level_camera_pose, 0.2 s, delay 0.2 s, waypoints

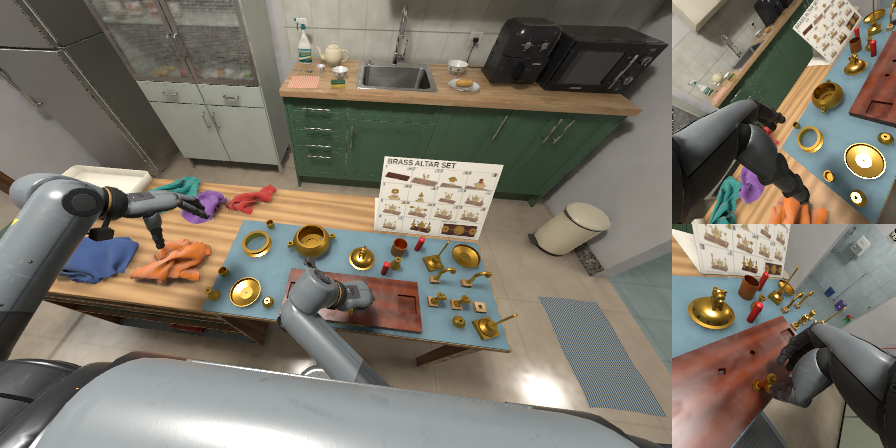R 50 645 211, 0 100 -1, 97 0 24, 31, tips 17 22 123, 26 69 124, 6 68 124, -13 42 60. L -389 457 335, 0 100 1, -57 1 -82, 96, tips 17 13 122, 29 -106 123, 6 -107 125, -18 -107 121. Base. Camera 773, 0 80 60, 100 0 0
R512661303500600499597500524031t500500500i500500500m500500500r500500500 L403614334500600501443501418096t500500500i500500500m500500500r500500500 B500500500

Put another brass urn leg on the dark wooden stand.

R516651306501600499575500566036t500499500i500504500m500504500r500499506
